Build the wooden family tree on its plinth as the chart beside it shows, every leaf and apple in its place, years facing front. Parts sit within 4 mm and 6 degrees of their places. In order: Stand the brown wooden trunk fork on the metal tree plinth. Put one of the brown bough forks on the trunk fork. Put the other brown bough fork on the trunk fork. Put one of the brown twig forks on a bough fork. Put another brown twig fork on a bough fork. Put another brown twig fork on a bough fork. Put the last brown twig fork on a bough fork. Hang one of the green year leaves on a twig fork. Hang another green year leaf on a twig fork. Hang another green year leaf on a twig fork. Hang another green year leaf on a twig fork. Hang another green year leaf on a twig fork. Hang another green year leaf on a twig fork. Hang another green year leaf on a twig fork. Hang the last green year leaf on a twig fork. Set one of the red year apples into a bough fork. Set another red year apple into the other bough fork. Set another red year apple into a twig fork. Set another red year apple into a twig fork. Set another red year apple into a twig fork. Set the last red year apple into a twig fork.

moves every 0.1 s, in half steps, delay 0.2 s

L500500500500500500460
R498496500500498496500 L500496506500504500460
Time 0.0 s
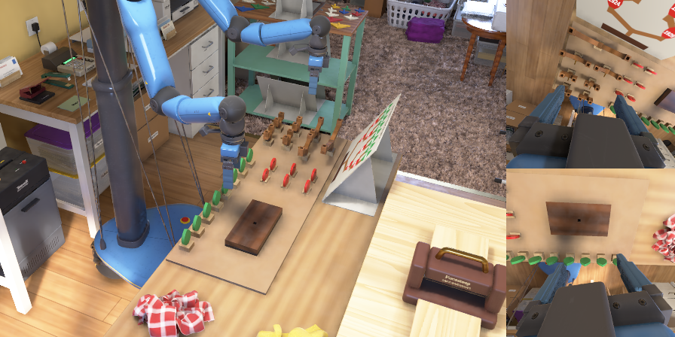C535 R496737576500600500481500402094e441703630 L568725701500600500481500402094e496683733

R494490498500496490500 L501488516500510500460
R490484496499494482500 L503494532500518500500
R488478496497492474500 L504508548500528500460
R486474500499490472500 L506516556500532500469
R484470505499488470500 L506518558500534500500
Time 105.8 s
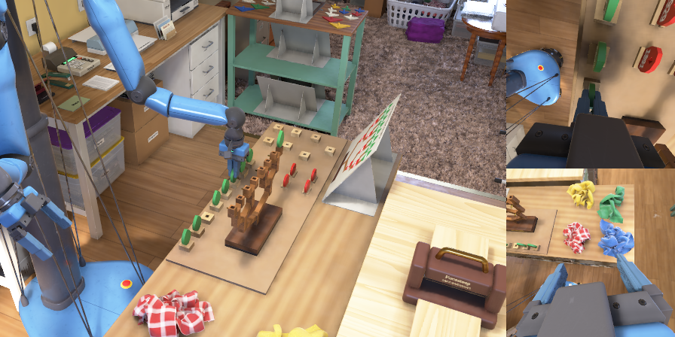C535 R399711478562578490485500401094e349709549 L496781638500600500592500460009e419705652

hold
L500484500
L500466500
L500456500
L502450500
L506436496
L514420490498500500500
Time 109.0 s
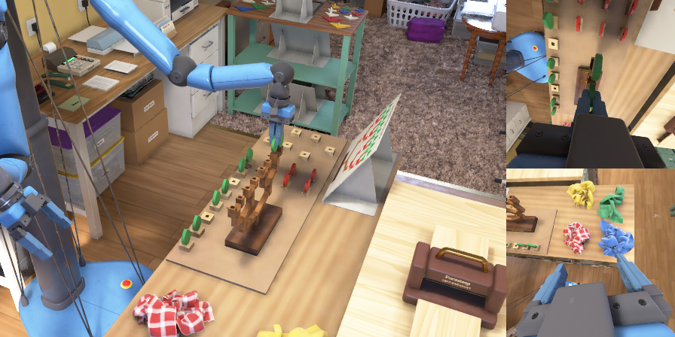C535 R399711478562578490485500401094e349709549 L528732614496599491592500460009e454682639

hold
hold
L500500502500500500523
hold
hold
hold
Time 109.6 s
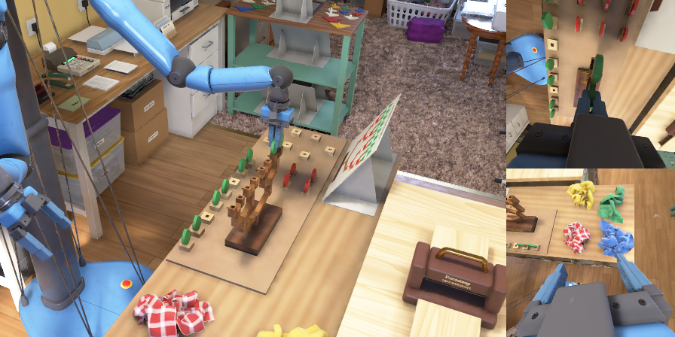C535 R399711478562578490485500401094e349709549 L528733614497600492592500460009e454682639

hold
hold
L500486500
L500466502
L500446504
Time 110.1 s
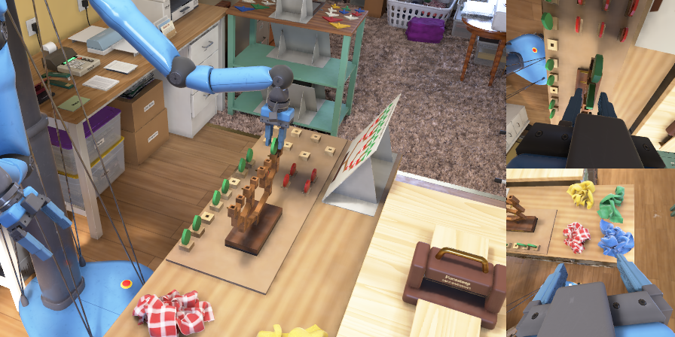C535 R399711478562578490485500401094e349709549 L528732613497600492592500460032e454682639

L500434504
L484450489
L459490469
L441526454502500500500
L438550450
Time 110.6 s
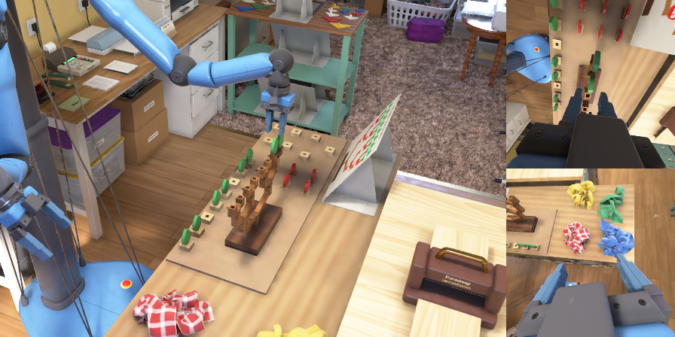C535 R399711478562578490485500401094e349709549 L526719612497600492592500460032e452683638

L438562450502500500500
L440564452502500500500
L440562450502500500500
L438560448
L438556448502500498500
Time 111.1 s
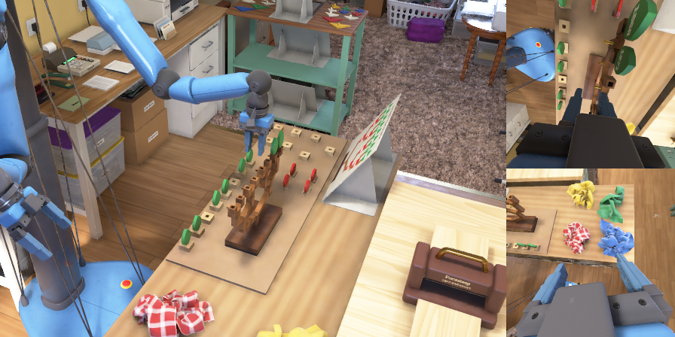C535 R399711478562578490485500401094e349709549 L507736597497600495592500460032e438693634

L436556448
L434554448502500500500
L434552446502500500500
L434550446
L434550446500500498500
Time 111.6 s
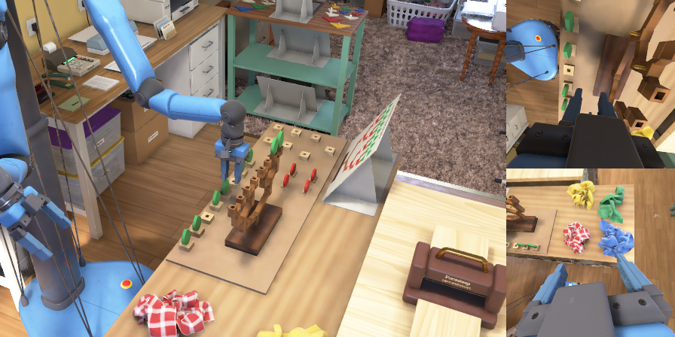C535 R399711478562578490485500401094e349709549 L489752582498600497592500460032e426699631

L434548444502500498500
L432546444
L434542446
L438540448502502500500
L445536456
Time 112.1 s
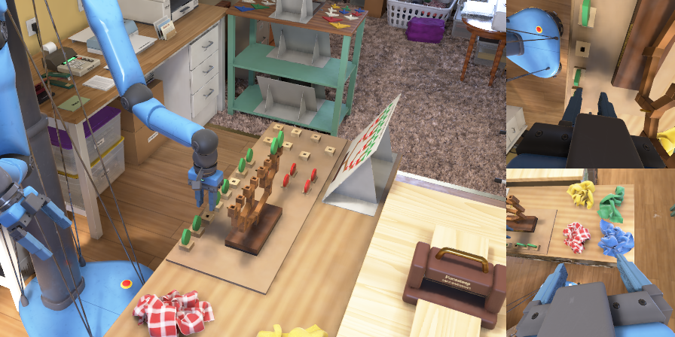C535 R399711478562578490485500401094e349709549 L472764568499600499592500460032e417700627

L457526465500500500500
L473516479
L490506492
hold
hold
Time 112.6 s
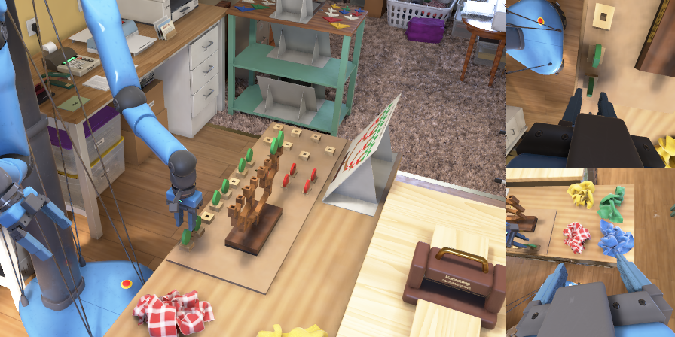C535 R399711478562578490485500401094e349709549 L460772558500600500592500460032e415700623

hold
hold
L500520500500500498500
L500542500
L500544500
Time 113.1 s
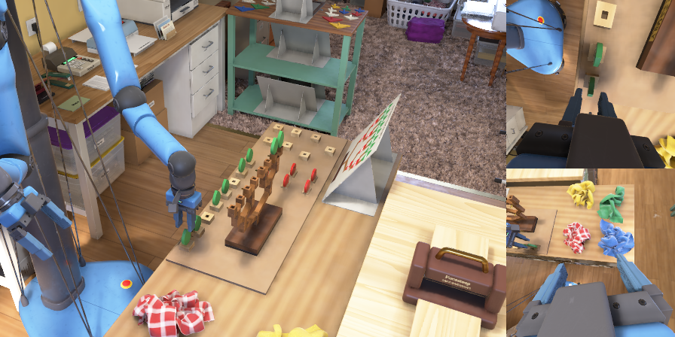C535 R399711478562578490485500401094e349709549 L461774558500600500592500460032e415699622

L502534500
L502518500
L500506500
hold
L498498500502498500468
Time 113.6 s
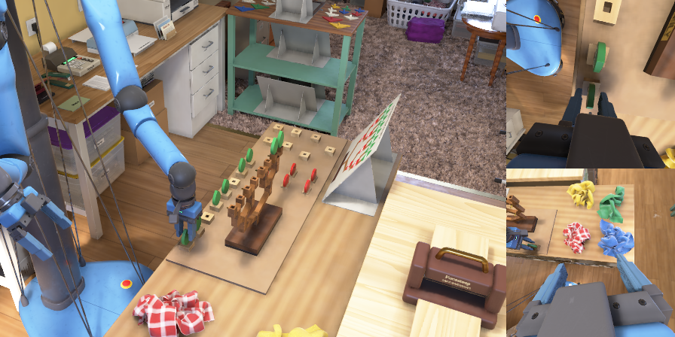C535 R399711478562578490485500401094e349709549 L461781558500600500592500460032e416698620

hold
L500500500500500500500
hold
hold
hold
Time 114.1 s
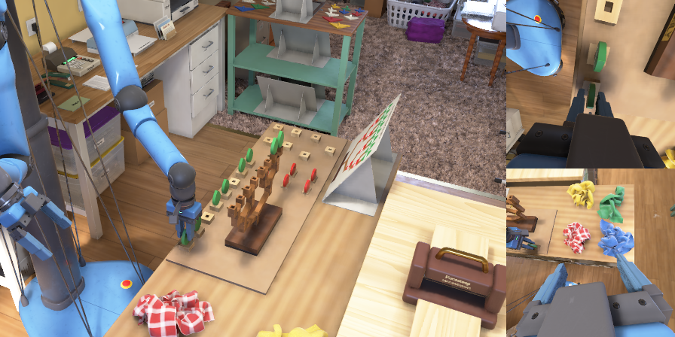C535 R399711478562578490485500401094e349709549 L461781558500600500592500460010e416698620

hold
hold
L500484500
L500468500
L500460502
L504456506
